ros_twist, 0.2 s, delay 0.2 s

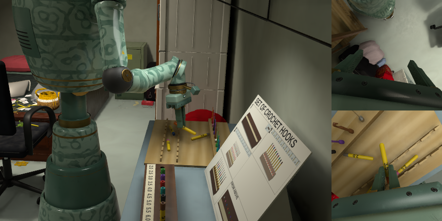R 271 -338 85, 5 -14 -99, -93 -36 0, 10. L 300 211 83, 0 0 -100, 0 100 0, 110. Base. Camera -597 -1326 566, 59 74 -31, 78 -62 2

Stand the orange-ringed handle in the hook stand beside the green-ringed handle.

right_twist: {linear: {x: -0.150, y: -0.137, z: 0.031}, angular: {x: 0.38, y: 0.43, z: 1.38}}
right_gripper: {position: 0.000}
left_twist: {linear: {x: 0.000, y: 0.000, z: 0.000}, angular: {x: 0.00, y: 0.00, z: 0.00}}
left_gripper: {position: 0.110}
cmd_vel: {linear: {x: 0.000, y: 0.000}, angular: {z: 0.00}}
